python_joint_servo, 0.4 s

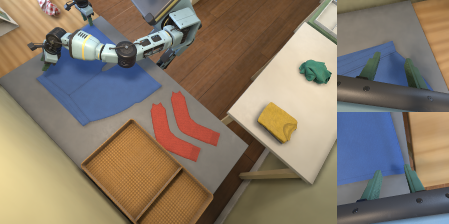R joints 131 48 -89 124 -83 92 -116, 429 -188 61, 0 1 -100, 21 -98 -1, 45. L joints 130 7 -89 56 72 -63 35, 761 19 115, 58 -17 -79, -30 -95 -1, 50. Torso joints 289. Base. Camera 666 783 1041, -30 -21 -93, -81 57 14
right.servo_j([2.291, 0.842, -1.559, 2.168, -1.451, 1.600, -2.028])
right.gripper.move(0.045)
left.servo_j([2.263, 0.127, -1.552, 0.974, 1.257, -1.103, 0.619])
left.gripper.move(0.050)
torso.move(0.289)
base.move(0.000, 0.000, 0.000)

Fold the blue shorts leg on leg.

left.servo_j([2.187, -0.005, -1.540, 0.716, 1.252, -1.019, 0.497])
left.gripper.move(0.047)
